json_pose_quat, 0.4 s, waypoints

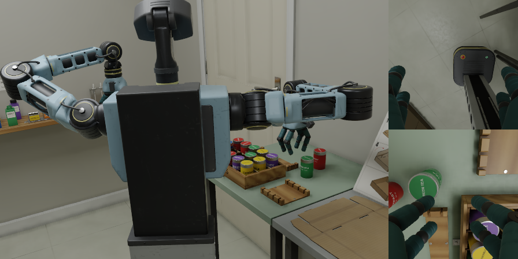R 376 -406 117, 0 2 -100, -50 86 2, 43, tips 19 -30 131, 19 29 131, -19 30 131, -19 -29 131. L 345 222 293, 0 0 -100, 0 -100 0, 112, tips 19 66 131, 19 -66 131, -19 -66 131, -19 66 131. Base. Camera -956 -129 649, 95 6 -31, 4 -100 -7
{"right": {"position": [0.376, -0.406, 0.117], "rotation": [0.001, -0.260, 0.966, 0.011], "gripper": 0.043, "thumb": [0.019, -0.030, 0.131], "index": [0.019, 0.029, 0.131], "middle": [-0.019, 0.030, 0.131], "ring": [-0.019, -0.029, 0.131]}, "left": {"position": [0.345, 0.222, 0.293], "rotation": [0.000, 1.000, 0.000, -0.001], "gripper": 0.112, "thumb": [0.019, 0.066, 0.131], "index": [0.019, -0.066, 0.131], "middle": [-0.019, -0.066, 0.131], "ring": [-0.019, 0.066, 0.131]}, "base": [0.000, 0.000, 0.000]}

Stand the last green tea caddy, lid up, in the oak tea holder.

{"right": {"position": [0.379, -0.458, 0.104], "rotation": [0.001, -0.256, 0.967, 0.002], "index": [0.019, 0.030, 0.131], "ring": [-0.019, -0.030, 0.131]}, "left": {"position": [0.346, 0.222, 0.293], "rotation": [0.000, 1.000, 0.000, -0.002]}}
